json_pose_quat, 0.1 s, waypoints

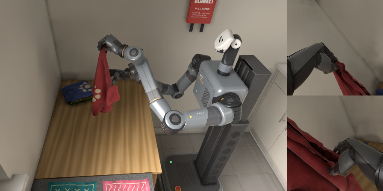R 669 -216 312, 72 58 -38, 63 -78 0, 55, tips 17 11 124, 27 82 125, 6 83 124, -16 83 121. L 668 -160 580, 59 -52 -62, -47 41 -78, 0, tips 15 -37 124, 24 -49 125, 6 -49 126, -13 -48 121. Base. Camera 650 901 1156, -15 -75 -65, -99 14 8
{"right": {"position": [0.669, -0.216, 0.312], "rotation": [0.187, -0.782, -0.278, -0.525], "gripper": 0.055, "thumb": [0.017, 0.011, 0.124], "index": [0.027, 0.082, 0.125], "middle": [0.006, 0.083, 0.124], "ring": [-0.016, 0.083, 0.121]}, "left": {"position": [0.668, -0.160, 0.580], "rotation": [0.178, -0.371, 0.821, -0.395], "gripper": 0.000, "thumb": [0.015, -0.037, 0.124], "index": [0.024, -0.049, 0.125], "middle": [0.006, -0.049, 0.126], "ring": [-0.013, -0.048, 0.121]}, "base": [0.000, 0.000, 0.000]}

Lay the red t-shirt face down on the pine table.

{"right": {"rotation": [0.187, -0.781, -0.279, -0.526], "gripper": 0.044, "thumb": [0.017, 0.017, 0.124], "index": [0.027, 0.077, 0.125], "middle": [0.006, 0.078, 0.124], "ring": [-0.016, 0.078, 0.121]}, "left": {"thumb": [0.021, -0.072, 0.107], "index": [0.022, -0.029, 0.114], "middle": [0.006, -0.038, 0.119], "ring": [-0.012, -0.048, 0.121]}, "base": [0.000, 0.000, -0.001]}
